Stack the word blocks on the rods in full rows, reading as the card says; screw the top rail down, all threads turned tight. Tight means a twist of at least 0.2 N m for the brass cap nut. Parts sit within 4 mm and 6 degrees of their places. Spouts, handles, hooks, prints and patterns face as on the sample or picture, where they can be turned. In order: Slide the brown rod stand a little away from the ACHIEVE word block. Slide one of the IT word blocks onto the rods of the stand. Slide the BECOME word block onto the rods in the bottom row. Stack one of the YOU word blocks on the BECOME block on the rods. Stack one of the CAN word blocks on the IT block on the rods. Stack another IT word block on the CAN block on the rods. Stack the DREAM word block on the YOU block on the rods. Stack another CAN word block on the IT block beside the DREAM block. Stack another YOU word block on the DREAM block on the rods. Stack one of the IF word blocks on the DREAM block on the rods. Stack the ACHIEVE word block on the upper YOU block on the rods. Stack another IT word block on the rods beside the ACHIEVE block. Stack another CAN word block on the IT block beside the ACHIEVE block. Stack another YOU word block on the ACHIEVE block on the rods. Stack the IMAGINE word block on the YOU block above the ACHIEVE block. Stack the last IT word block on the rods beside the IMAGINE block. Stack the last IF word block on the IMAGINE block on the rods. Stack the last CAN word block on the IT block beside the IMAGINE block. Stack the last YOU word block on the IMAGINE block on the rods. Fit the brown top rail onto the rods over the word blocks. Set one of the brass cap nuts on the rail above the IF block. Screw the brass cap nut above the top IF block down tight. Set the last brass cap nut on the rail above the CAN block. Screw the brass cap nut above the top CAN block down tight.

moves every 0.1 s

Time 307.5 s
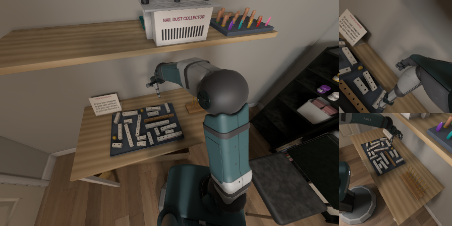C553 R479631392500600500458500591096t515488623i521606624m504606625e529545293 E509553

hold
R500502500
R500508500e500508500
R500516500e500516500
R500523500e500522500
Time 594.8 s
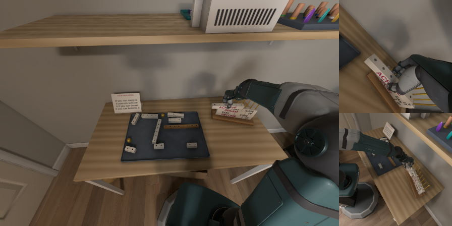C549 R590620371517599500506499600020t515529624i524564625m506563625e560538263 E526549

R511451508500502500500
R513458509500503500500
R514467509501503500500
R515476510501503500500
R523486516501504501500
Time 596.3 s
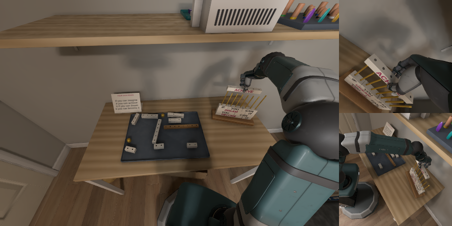C549 R611603386515599500521497598020t515529624i524564625m506563625e568544276 E526549

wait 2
R500500500
R499501500
R499503500
R499503500t499510497i499496499m501496498
R499503500
R499504500
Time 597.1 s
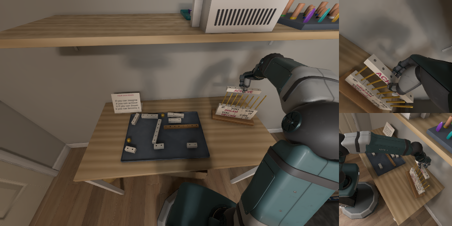C549 R611604386515599500520497598020t514529624i524564625m507564625e568544276 E526549

R500505500
R500505500
R500505500
R500505500t502509498
R501505500
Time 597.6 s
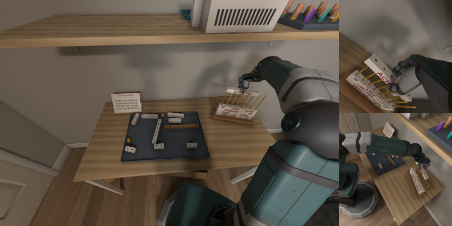C549 R611607386514599500520497598020t513529624i523564625m507564625e568544276 E526549

R501505500
R500506500
R500507500499500500500
R500500500500500500500
R500498500500500500500
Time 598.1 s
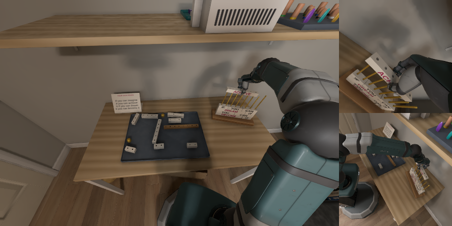C549 R611608386515599500520497598020t514529624i523563625m507564625e568545276 E526549

hold
hold
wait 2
R501497500
R501495500
R500495500
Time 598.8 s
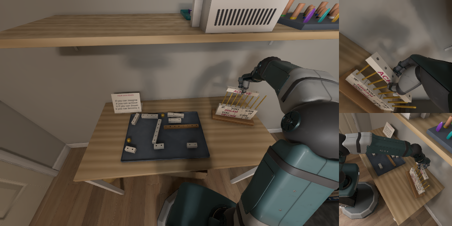C549 R611607386515599500520497598020t514529624i523564625m507564625e568545276 E526549

hold
hold
hold
Rt502510498m499495499
hold
hold
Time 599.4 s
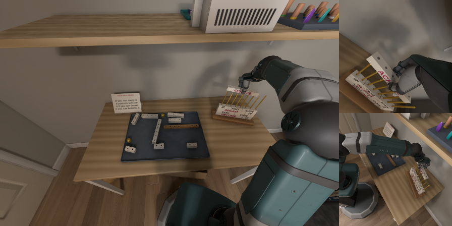C549 R611607386515599500520497598020t515529624i523564625m507564625e568544276 E526549

hold
hold
R501499499500501501500
R502499499500502502500
R502499499500502502500
R502500500500502501500
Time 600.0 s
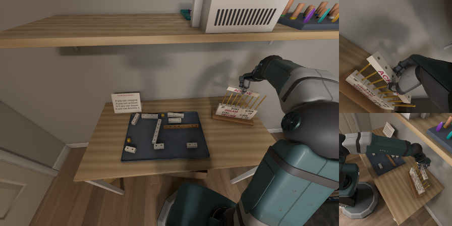C549 R611606386513599499523498597020t515529624i523564625m507564625e568545276 E526549

R501502500500501501500
R500504500
R500505500
R500505500
R500505499
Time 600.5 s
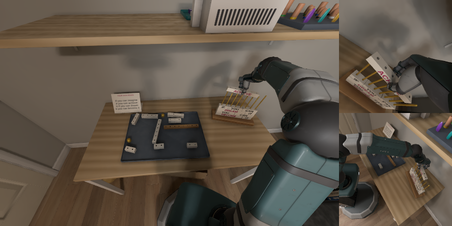C549 R612608386512599499524498597020t515529624i523564625m507564625e568545277 E526549

R499505500
R499505500
R500506500
R500505500
R500505500
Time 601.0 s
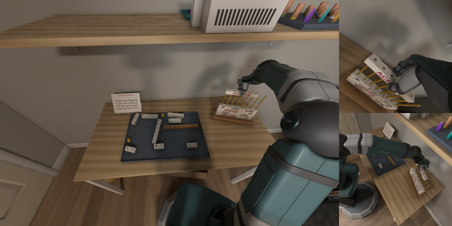C549 R611611386512599499523498597020t515529624i523564625m507564625e569545277 E526549

R500505500
R500504499
R500503499
R500502500
R500502500
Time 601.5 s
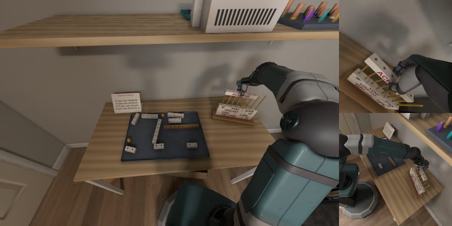C549 R611613386512599499523498597020t515529624i523564625m507564625e569545277 E526549

Ri500497500
hold
hold
R500504500
R500509499
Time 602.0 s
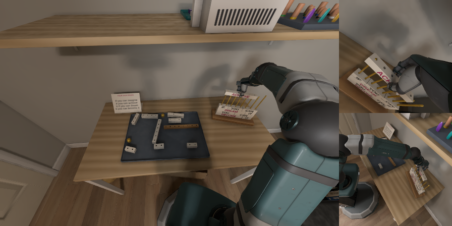C549 R611613386512599499523498597020t515529624i524564626m507564626e569545277 E526549

R500515499
R500519500
R500523500
R500525500
R500523500
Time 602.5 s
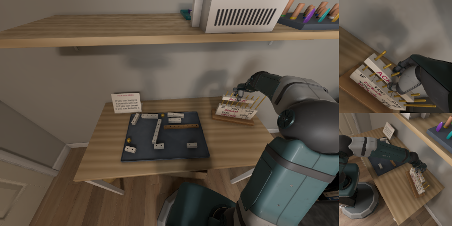C549 R611624386512599499523498597020t515530624i524564626m507564626e570547279 E526549

R499521499
R499516499
R500512500
R500509500
R500506500
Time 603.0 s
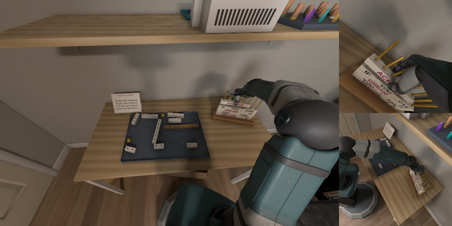C549 R611632386512599499523498597020t515530624i524564626m507564626e570548281 E526549

hold
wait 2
Rt500505499i500498500m500497499
R500499499t500499500i500499500m500499500
Rt500498500i500502500m500502500
R500499500t500496500i500504500m500504500
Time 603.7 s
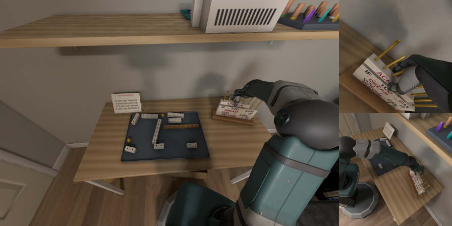C549 R611633386512599499523498597023t515528624i524565626m507565626e570548281 E526549

R500499500t500494500i500507500m500507500
Rm500506500
Rm500503499
R500498500i500501499
R500491500
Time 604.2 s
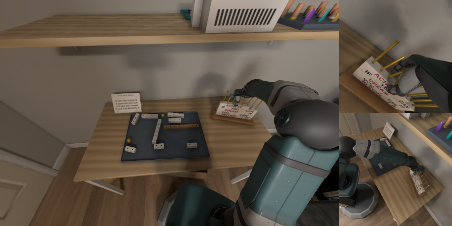C549 R611632386512599499523498597035t514522624i524572626m507572625e570548281 E526549

R500480500
R500465500
R500454500
R500450500
R500452499
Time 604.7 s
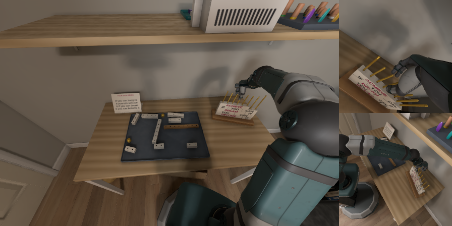C549 R611614386512599499523498597035t514522624i524572625m507572625e569545277 E526549

R497460498
R492469495500499500500
R484482491500498500500
R477494487500497500500
R471502482500496500500
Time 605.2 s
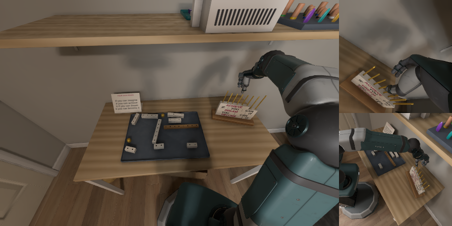C549 R605601382512599500521498598035t514522624i524572625m507572625e565542271 E526549

R467504480499495500500
R469505481499496500500
R474506484499496500500
R480508488498495499500
R483510491496493498500
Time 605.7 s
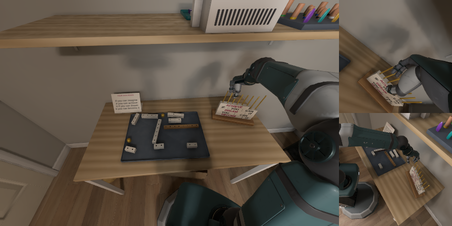C549 R591604374513599500512499599035t515522624i524572625m507572625e559537261 E526549

R481513490491485494500
R477516488485476491500
R473518486482470489500
R472520485481466489500
R471521483481464489500
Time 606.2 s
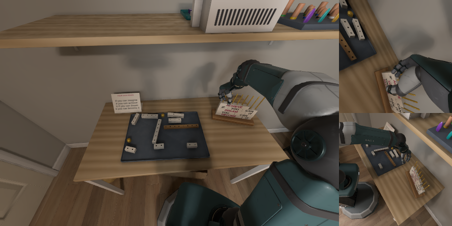C549 R580612366532593485472525593035t515522624i524572625m507572625e557538263 E526549

R471521482482463491500
R472521481482463492500
R473522480482462493500
R474521480483462495500
R474520479484462496500
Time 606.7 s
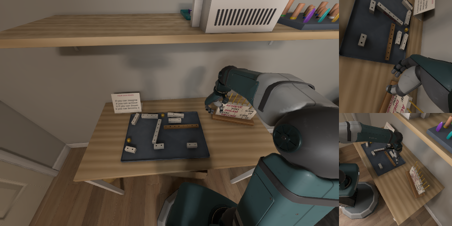C549 R567623356555582488428555544035t515522624i524572625m507572625e554539268 E526549

R475520479484461498500
R476521478483461499500
R478520479483461500500
R479520478483462502500
R480519478483462503500
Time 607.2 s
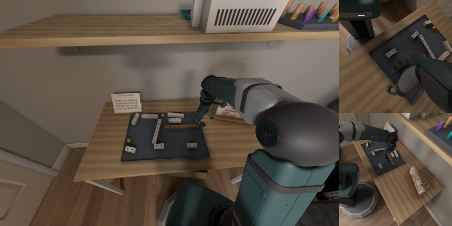C549 R555633346559581505423558472035t515522624i524572625m507572625e550541273 E526549

R481519478483462505500
R482519478483462507500
R483519479482463508500
R483520479481464509500
R484520480481465511500
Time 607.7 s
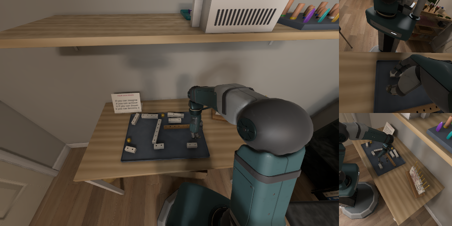C549 R543644335541590513458531415035t515522624i524572625m507572625e545544278 E526549

R485518481482468512500
R487517484483472512500
R490517488486479509500
R494518492490486507500
R497515495495492504500
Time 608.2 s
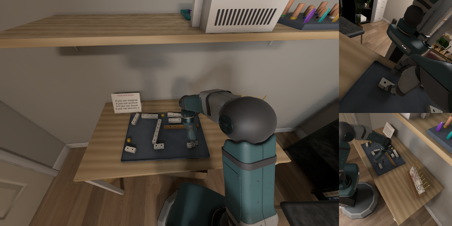C549 R536653327520598501498501400035t515522624i524572625m507572625e540550285 E526549

R499510498
R500505500
R501502500500500500500
hold
hold
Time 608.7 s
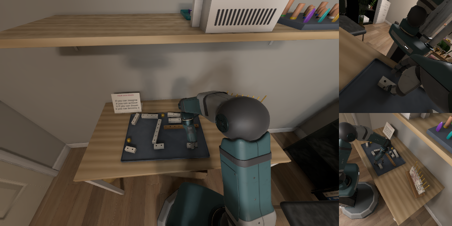C549 R536657326518598500501500400035t515522624i524572625m507572625e539551287 E526549

R500505501
R500512502
R500516502
R500516501
R500512500
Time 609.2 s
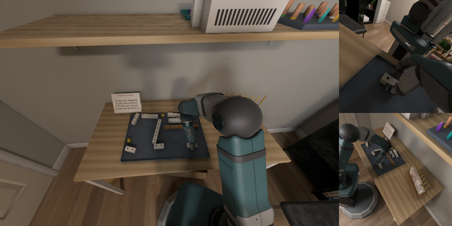C549 R536662327518598500501500400035t515522624i524572625m507572625e539553290 E526549

R500508500
R500504500
hold
hold
hold
Rt501505500i500496500m500496500
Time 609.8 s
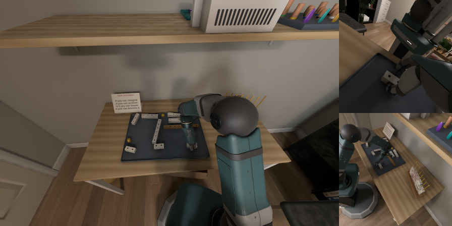C549 R536665327518598500501500400035t515522624i524572625m507572625e538554291 E526549

hold
Rt500505500i500496500m500496500
Rt500504500i500496500m500496500
Rt500504500i500496500m500496500
Rt500504500i500496500m500496500
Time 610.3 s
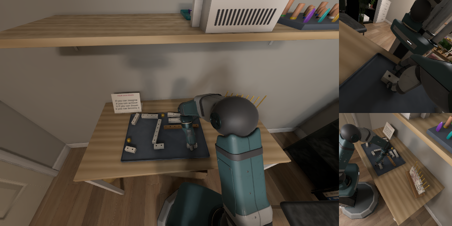C549 R536664327518598500501500400022t515529625i524565625m507565625e538554291 E526549

Rt500499500i500498500m499500500
Rt500504499i499500500m499499500
Rt501508498i499498499m500497499
Rt501511497i499497499m500496498
Ri500496499
Ri500495499m500495498
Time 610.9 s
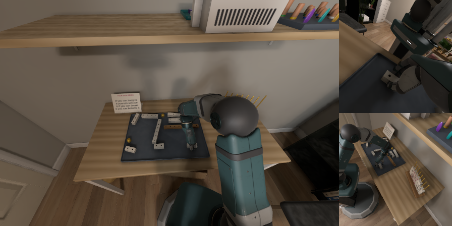C549 R536665327518598500501500400020t515530624i524565625m506565625e538554291 E526549

hold
hold
R500491500501501499500i499495499
R501482500502502499500
R503481501504507496500
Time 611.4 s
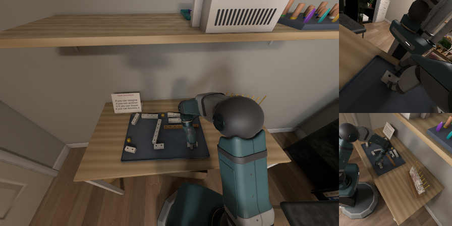C549 R536660327520598502499502400020t515530624i524565625m507565625e539552289 E526549

R506486503507513493500
R508492506512520490500
R510496506515525489500
R512499507516528489500
R512499508516530489500
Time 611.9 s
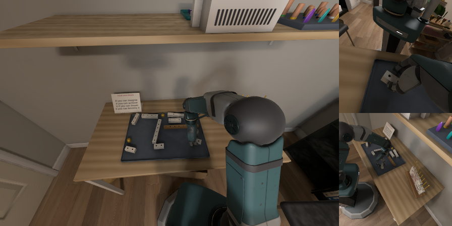C549 R542657330540591511462528412020t515530624i524565625m507565625e542548283 E526549

R512499508515532490500
R512498509515532491500
R513498509515533493500
R513498509515533494500
R514498509514533495500
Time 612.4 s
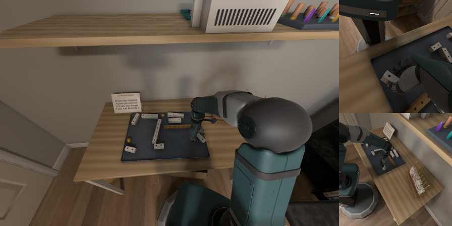C549 R548656334557582506430552452020t515530624i524565625m507565625e547544279 E526549

R514498510513534496500
R514498510513534497500
R514498509513534498500
R514497509513534499500
R515497509513534500500
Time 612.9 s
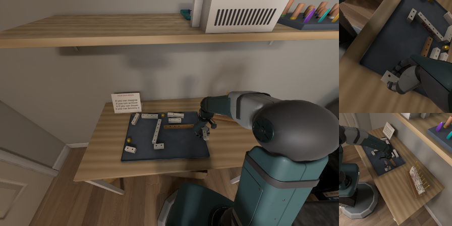C549 R556655339559580487422561514020t515530624i524565625m507565625e551542274 E526549

R516497509513534501500
R516497508513534502500
R516497508513534503500
R517497508513534504500
R518498507513534505500
